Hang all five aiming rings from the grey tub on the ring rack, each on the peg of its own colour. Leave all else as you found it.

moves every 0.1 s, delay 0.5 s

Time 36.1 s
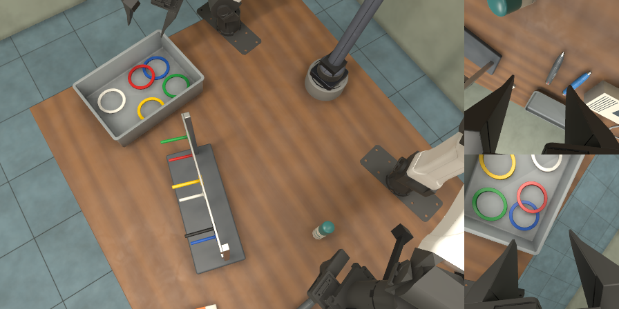C570 R455686392470593478405474519075 L552686252462593498567526430075

hold
R499501497502495501500
R497502491504488503500
R495502487506482505500
R494501486507480506496
R493499486507480507500
R494498487506480507491
R494499489506480507500
R494499490506480507491
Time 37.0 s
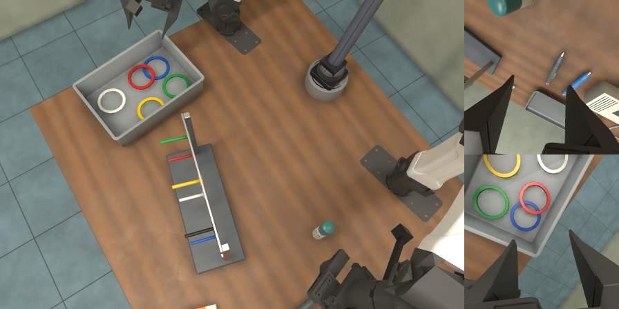C570 R455687390472593478404473508075 L552686252462593498567526430075

R494499490506480507500
R494499490506481507492
R494500491506481507500
R494500491506480507491
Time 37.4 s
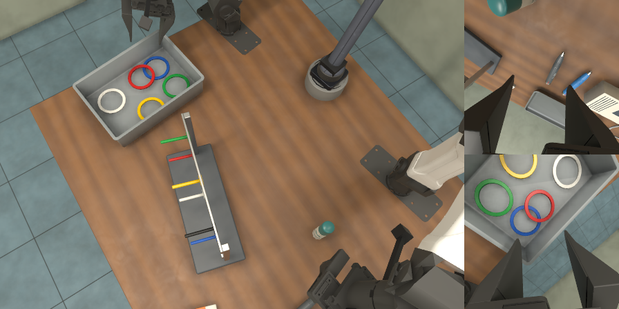C570 R455689385472594479407468480062 L552686252462593498567526430075

R494500492506480507500
R494500492506480507492
R494500493506480507500
R494499493506480507495
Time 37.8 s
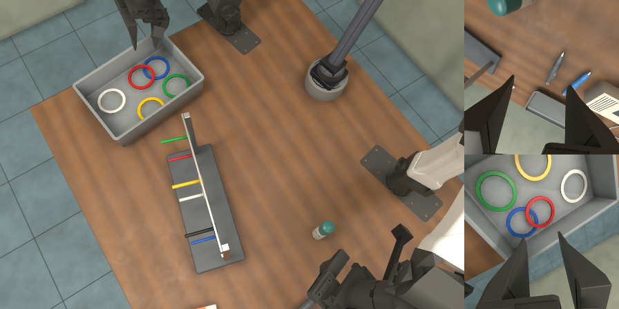C570 R454690382472594479418465454045 L552686252462593498567526430075

R494500493505480506500
R493500493505480506500
R493501494505479506500
R494500493504479506500
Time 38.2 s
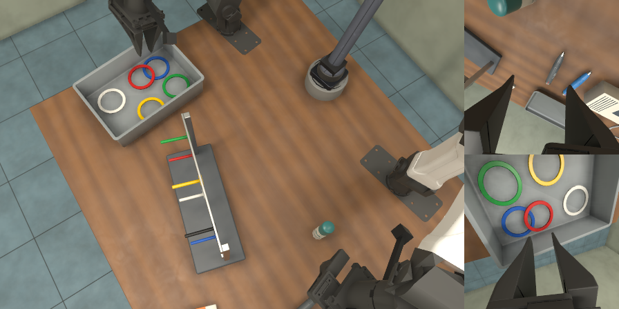C570 R454691379472594480436466431028 L552686252462593498567526430075

R495500492504479506500
R496500491503479506500
R496500491503479505500
R496500491502479505500
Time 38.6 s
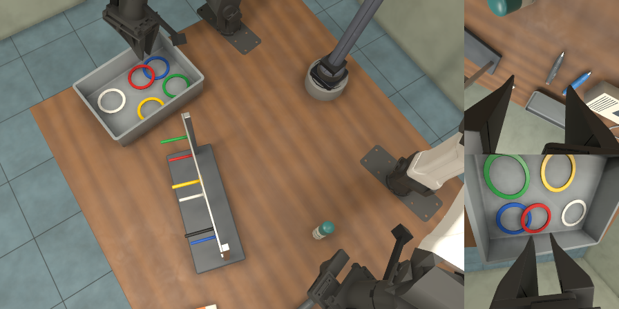C570 R454692378472594479459469414023 L552686252462593498567526430075

R496500491502479505500
R496501491503479505500
R495501492504479506500
R495501492504480506500
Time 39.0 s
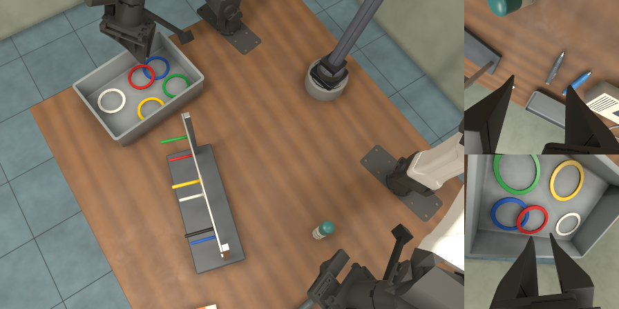C570 R453694376473594477486473405023 L552686252462593498567526430075

R494502494505480506500
R493503494505480507500
R493504494506480507500
R494505494507481507500
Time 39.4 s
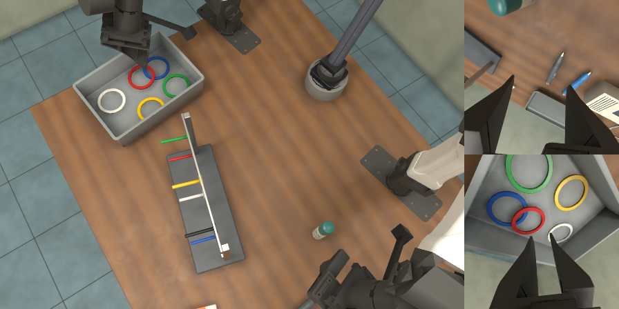C570 R453695375476594476514479403023 L552686252462593498567526430075

R495509495507483506500
R496514496507485505500
R497514497506489504500
R499511500504494502500
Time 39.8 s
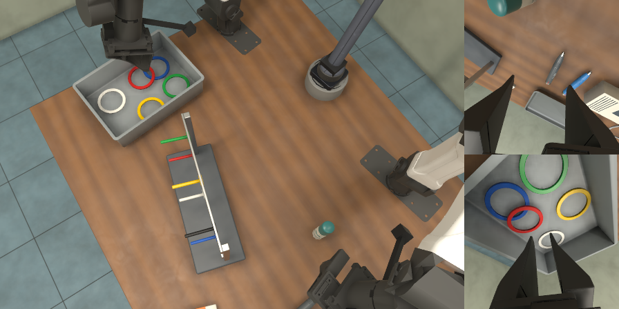C570 R453697373476594476540487409023 L552686252462593498567526430075

hold
R500505501
hold
R501511500501498500500
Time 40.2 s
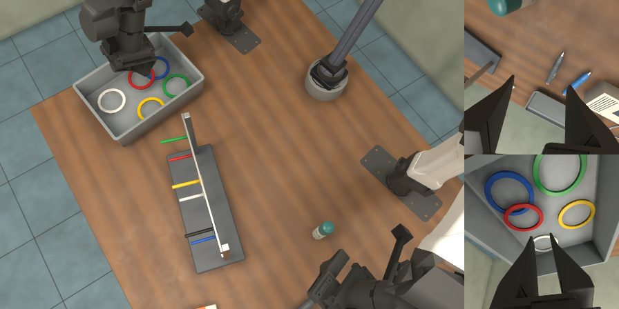C570 R452700372475595479558497418023 L552686252462593498567526430075

R501521498501495498500
R501528497501494498500
R501528496501495498500
R501523498
R500518498
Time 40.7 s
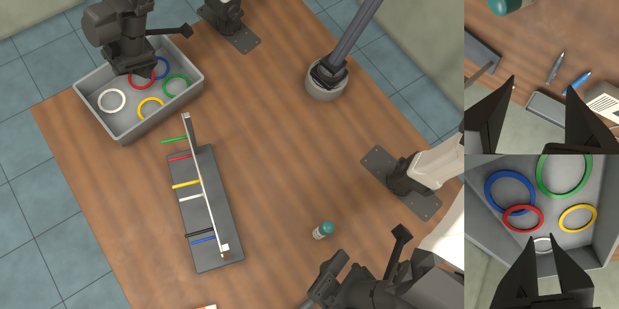C570 R452701372475595480561500421023 L552686252462593498567526430075

R501513499
hold
hold
R502504499500498499476
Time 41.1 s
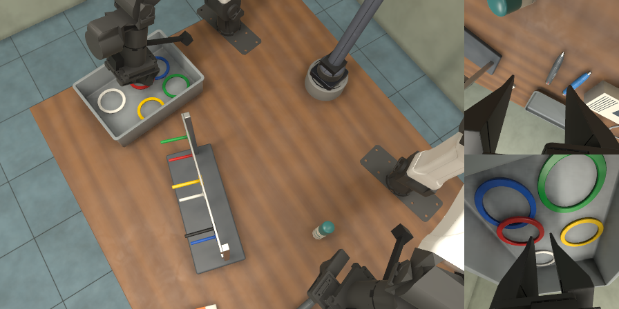C570 R452710371478595480565499424023 L552686252462593498567526430075

hold
hold
hold
hold
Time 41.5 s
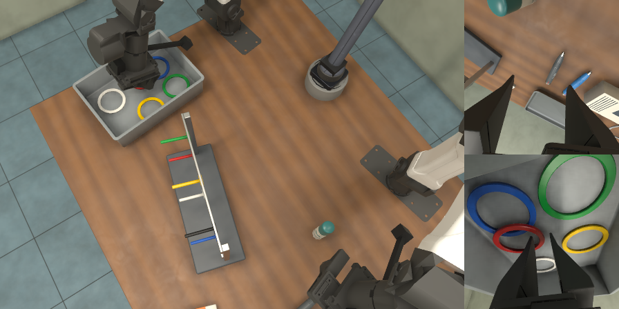C570 R452713371478595480565500424023 L552686252462593498567526430075

hold
R501489497498497498500
R501474494495495495500
R499464487492492492500
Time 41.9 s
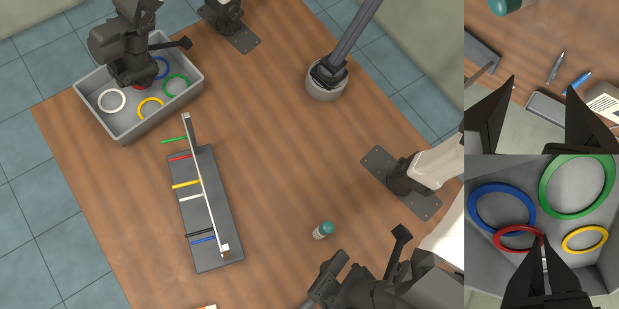C570 R452713371478595480566499425007 L552686252462593498567526430075

R495462480489490490500
R494465474487489490500
R495470470487488489500
R498473464488487488500
R499475458488486489500
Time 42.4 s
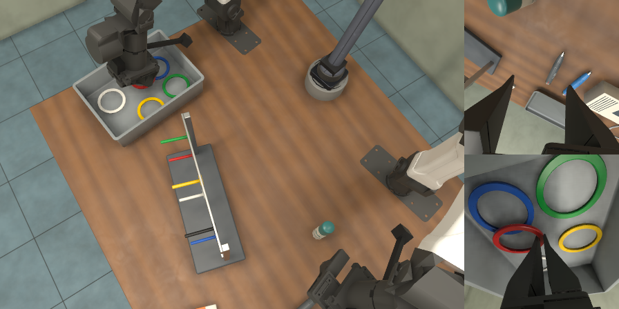C570 R453710370482596478568496426007 L552686252462593498567526430075

R502476455488487489500
R507476452488486489500
R511479453488486489500
R513484456487487488500
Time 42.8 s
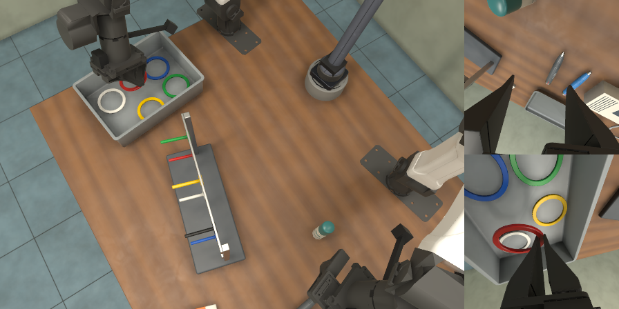C570 R451696361499592461575475439007 L552686252462593498567526430075

R514488459487489488500
R514491461487489489500
R515494465487489489500
R516496470487488488500
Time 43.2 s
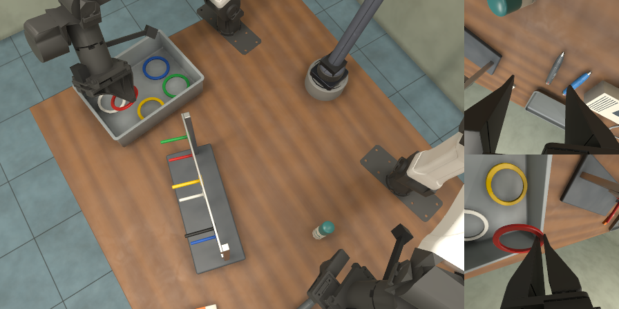C570 R451687343519583448579455459007 L552686252462593498567526430075

R517498475487488488500
R517499479487487489500
R516499485488487489500
R516499489488487488500
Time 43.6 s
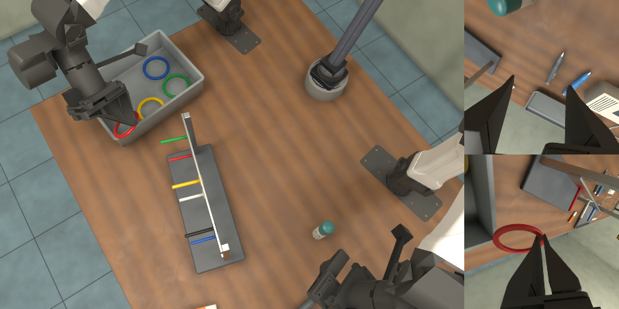C570 R455681329537570439577440478007 L552686252462593498567526430075

R518499492488489487500
R520499494489491487500
R519498497492494490500
R515496499
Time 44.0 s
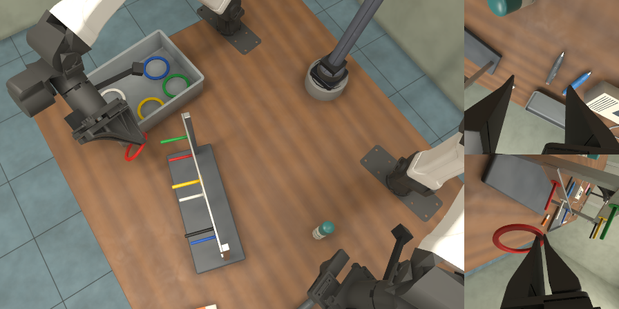C570 R461680317558549435568426504007 L552686252462593498567526430075

R509498501499499497500
R506499502
hold
hold
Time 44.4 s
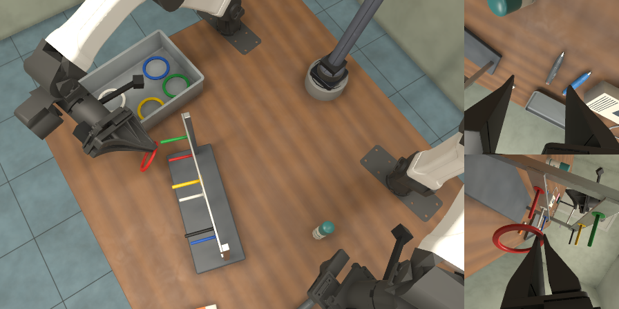C570 R468679314573529438553419525007 L552686252462593498567526430075

R511493499499499499500
R518493498
R520496499499499499500
R518500501499499499500
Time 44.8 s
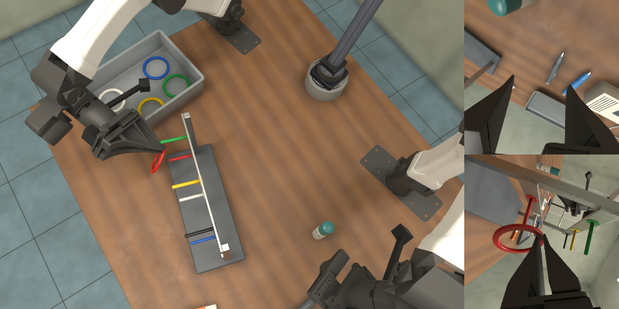C570 R471679314576524439549418529007 L552686252462593498567526430075

R514504503
R511506504
R509505504499500500500
R507503503499500500510
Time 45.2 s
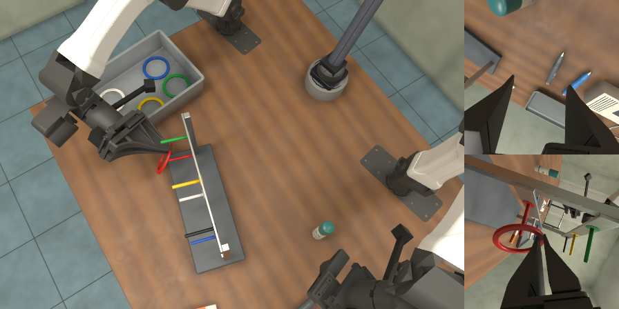C570 R475679314577524440548417528007 L552686252462593498567526430075

R505500502498500500509
hold
hold
hold
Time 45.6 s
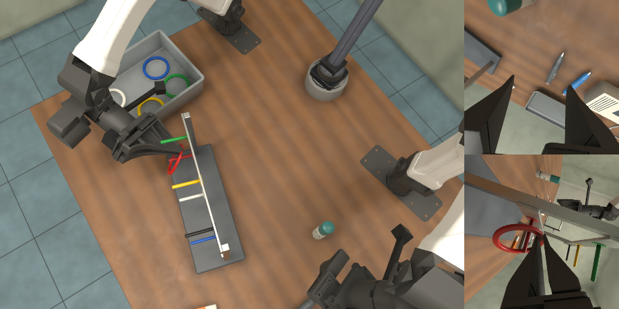C570 R479684315577524441547416528007 L552686252462593498567526430075

hold
R493491500502501504500
R483489501506503507509
R480485502508506511500
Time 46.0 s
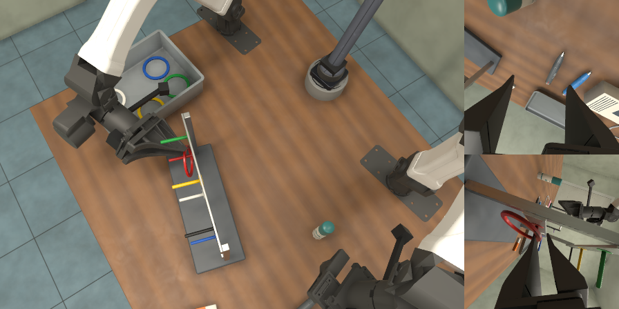C570 R480685315577523440547416528016 L552686252462593498567526430075

R480487506509509514500
R481489511510511515500
R482489514509511515500
R482492520510511514500
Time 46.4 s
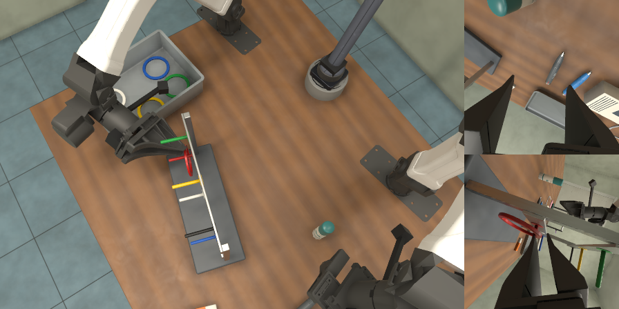C570 R478685316576527440549416524016 L552686252462593498567526430075

R482494526511510514500
R482496534513510513500
R482499541513509513500
R481502544512510513500
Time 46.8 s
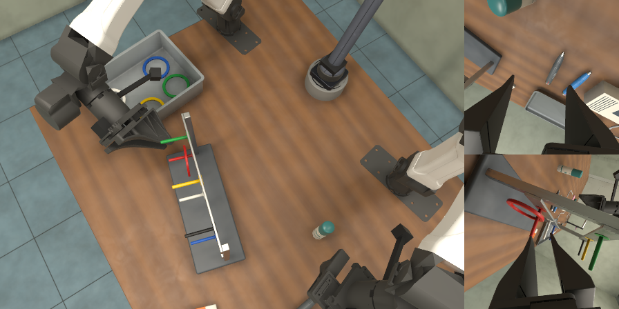C570 R471681318562547438565424507025 L552686252462593498567526430075

R480505545512510514500
R481510543511511514500
R483514540510511514500
R485517536510512514500
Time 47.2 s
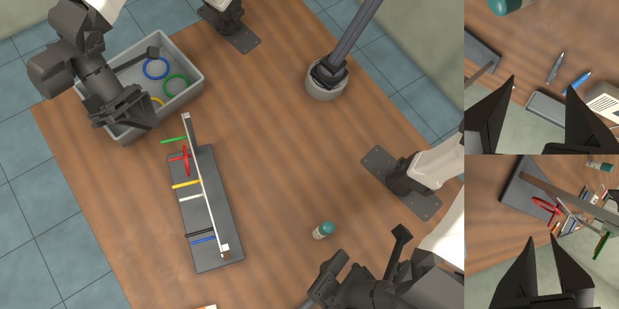C570 R464680328544567440577438488025 L552686252462593498567526430075

R487518530510513514500
R489518524510512514500
R491519520510511515500
R493519515510510515500
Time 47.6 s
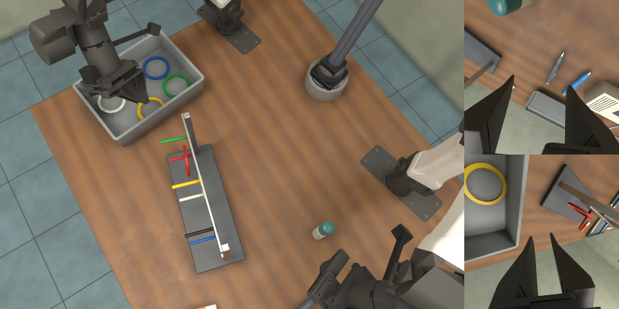C570 R456683344522582447584456468025 L552686252462593498567526430075

R496521510510509514500
R496523506508507511500
R497524504505505508500
R498517502
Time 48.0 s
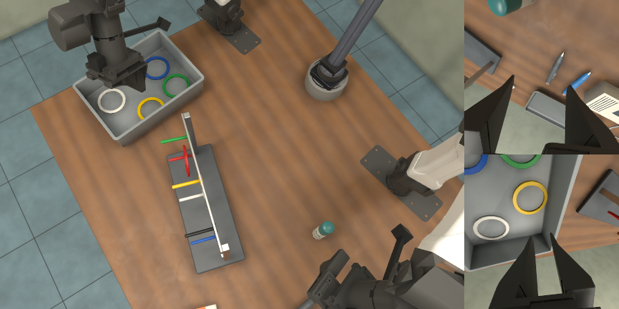C570 R452691356500591458584477450025 L552686252462593498567526430075

R500508500501501502500
hold
R500502499
R499504499
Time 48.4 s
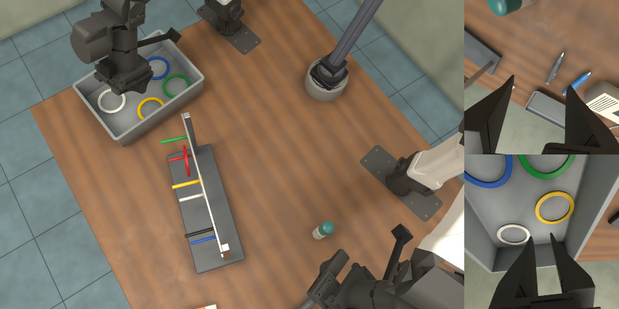C570 R450700360481594472580498440025 L552686252462593498567526430075

R499513498500501499500
R499524498500501498500
R500530498
R500528498500500498500
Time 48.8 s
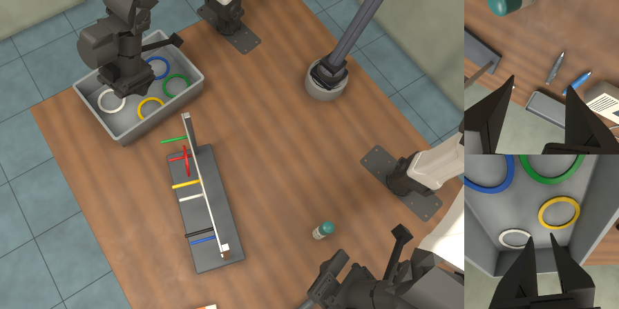C570 R450703360479594473579500439025 L552686252462593498567526430075

R500521498
R500516499
R500511501
hold
hold
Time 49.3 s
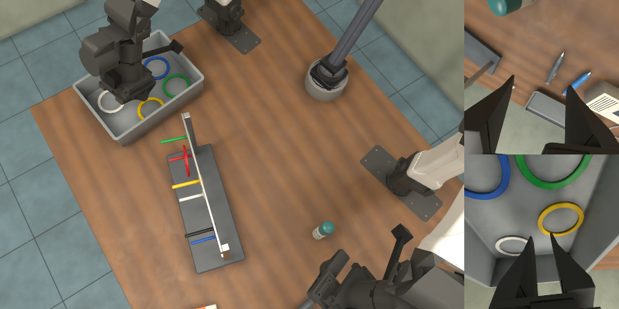C570 R449709359480594473579500439025 L552686252462593498567526430075

R501505500500500499475
hold
hold
hold
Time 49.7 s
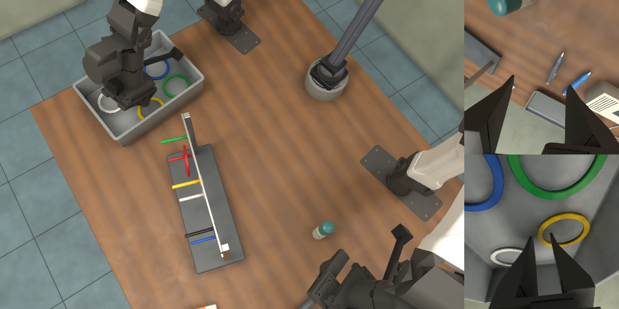C570 R449714359480594472579499439025 L552686252462593498567526430075

hold
hold
R498490500499500497500
R494475499497498495500
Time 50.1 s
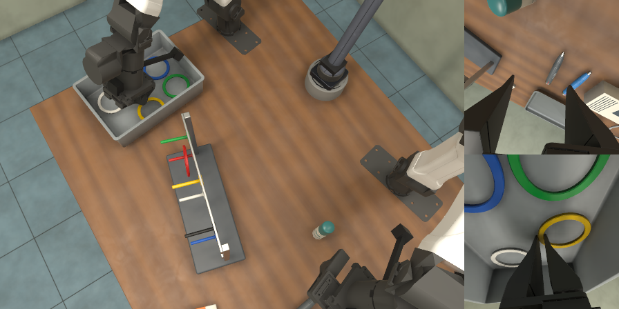C570 R449714359480594473579499439007 L552686252462593498567526430075

R489462495494497490500
R487458490492496487500
R487459485490495485500
R490463480489494485500
R492465473488494485500
R495466465487495485500
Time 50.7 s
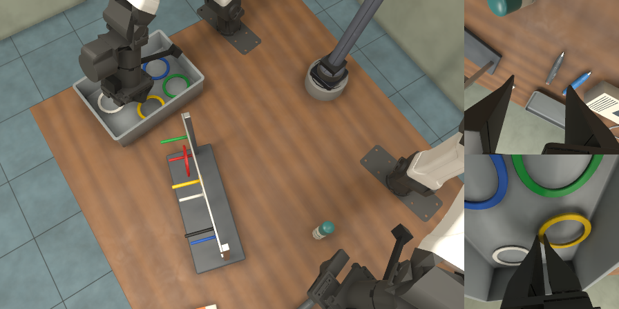C570 R449711359484595472579496439007 L552686252462593498567526430075

R499468457486495486500
R504470452486495486500
R508472449486496486500
R512475447486496486500
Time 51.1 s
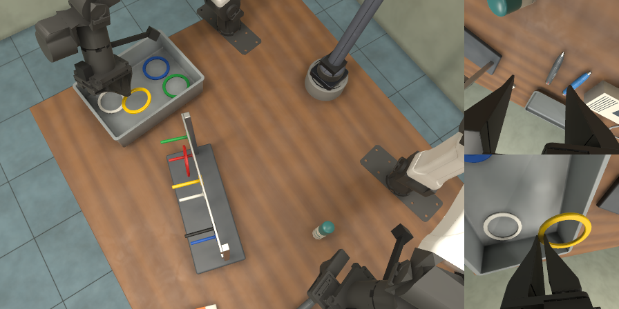C570 R444695354502591459580474446007 L552686252462593498567526430075

R514478447486496486500
R516481448486496486500
R519485452486496486500
R521487454486495487500
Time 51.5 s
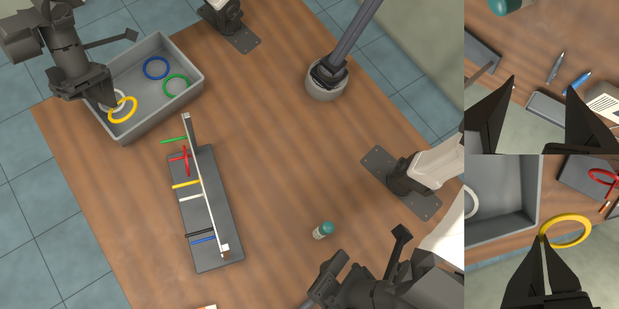C570 R442681338521580443577451459007 L552686252462593498567526430075

R525489457487492488500
R528491460488489488500
R528495469492488490500
R525498477495488493500
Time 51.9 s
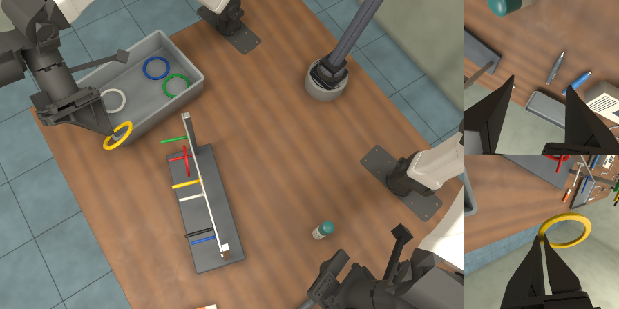C570 R447672317536562430569432475007 L552686252462593498567526430075

R524499485497489494500
R524501490498490495500
R524504492499491496500
R522505492498492497500
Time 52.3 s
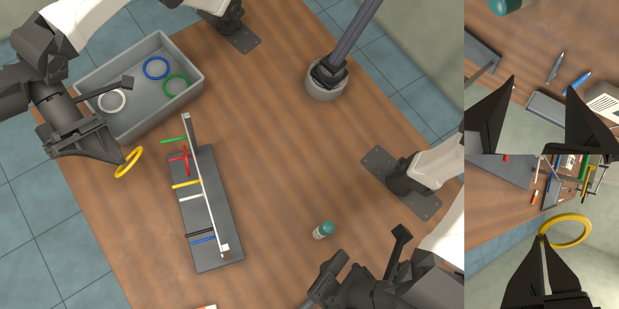C570 R456667301552542426557418494007 L552686252462593498567526430075

R517502495
R511497499499497499500
R506498501499499500500
R504497501
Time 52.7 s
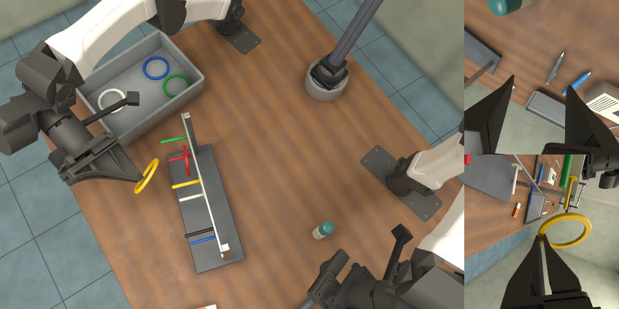C570 R465666295565534432551415507007 L552686252462593498567526430075

hold
hold
R510489498496499501500
R517488497494498501500
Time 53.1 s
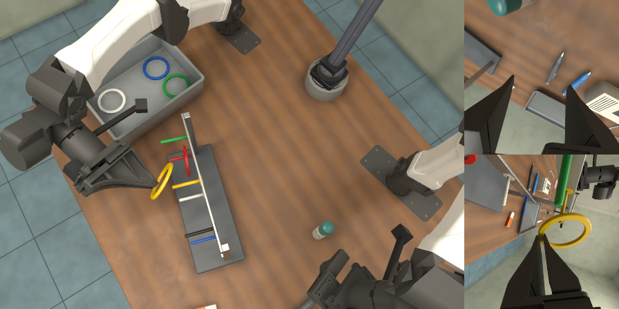C570 R471666293570531436550414512007 L552686252462593498567526430075

R519492498494497501500
R516498499494498501500
R512503501
R510505503
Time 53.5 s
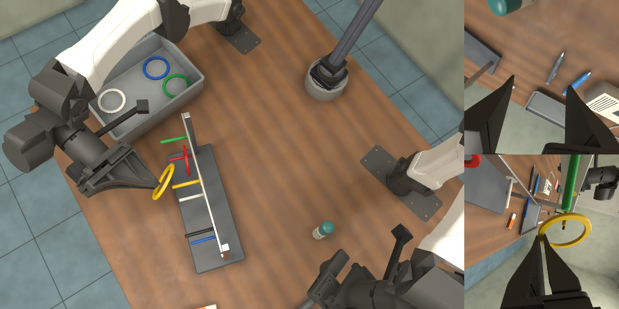C570 R471668293570532436549414511007 L552686252462593498567526430075

R507504503
R506502504499500501510
R505498503499500501509
hold
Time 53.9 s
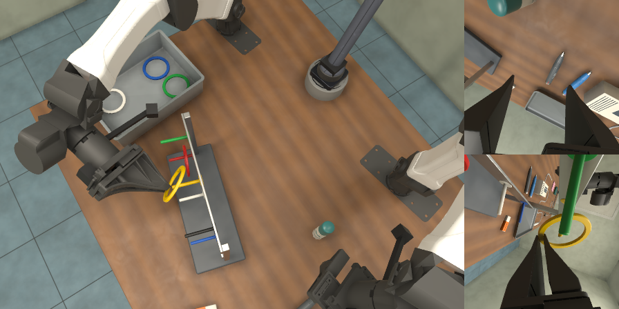C570 R476668291571529436550415517007 L552686252462593498567526430075

hold
hold
hold
R489495504502502502500
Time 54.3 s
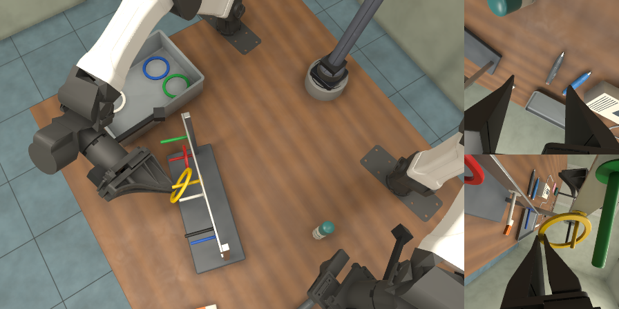C570 R478673292571529435550415517013 L552686252462593498567526430075

R477497509506506504508
R474494512509510505500
R475494516512513506500
R478493521514515507500
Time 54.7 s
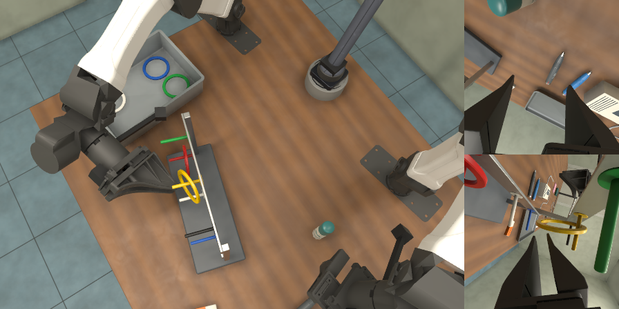C570 R478673293571529435550415516016 L552686252462593498567526430075

R481491525514515507500
R485490530513514508500
R487492534514514508500
R489496539514514508500
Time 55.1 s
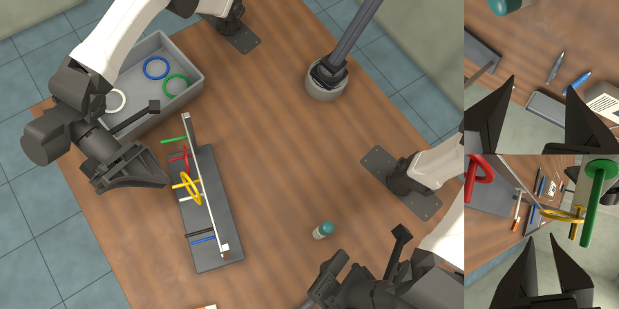C570 R473673295566536433553416507024 L552686252462593498567526430075

R490499544515514508500
R491502550515514508500
R492504554515514507500
R495507559515515507500
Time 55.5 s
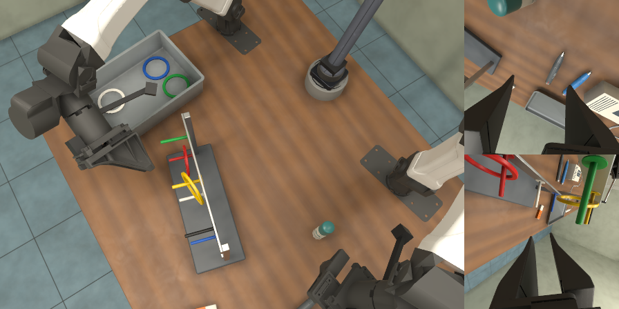C570 R465672304548554431560422481024 L552686252462593498567526430075

R497509561515515506500
R498511561514515506500
R499514559513516506500
R501517556513517507500
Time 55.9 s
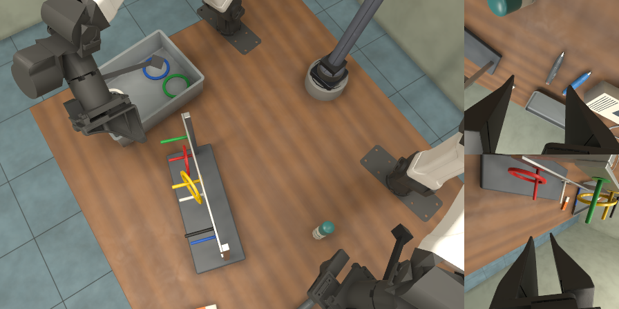C570 R460672319529571436563435457024 L552686252462593498567526430075

R501519551512516507500
R500521544511516507500
R500523539512516507500
R500524533512515508500
